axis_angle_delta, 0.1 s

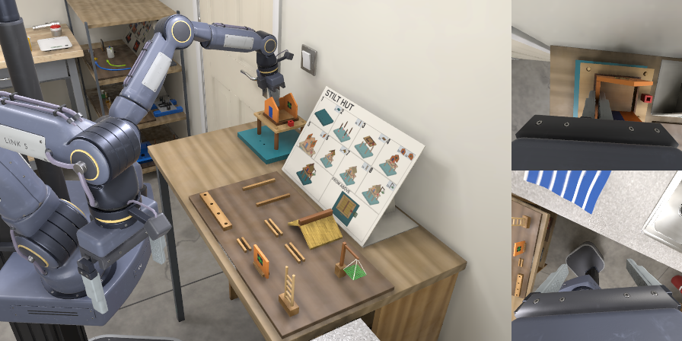R 290 -402 303, 0 0 -100, -50 -87 0, 110. L 488 612 139, 18 11 -98, 51 -86 0, 5. Base. Camera 511 -907 827, -5 84 -54, 100 6 0

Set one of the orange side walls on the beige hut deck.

right position: 0.0 0.0 0.0; rotation: 0.96 -0.27 0.02 0.1
left position: 0.0 0.0 -0.1; gripper: 2.0
base: 0.0 0.0 0.0
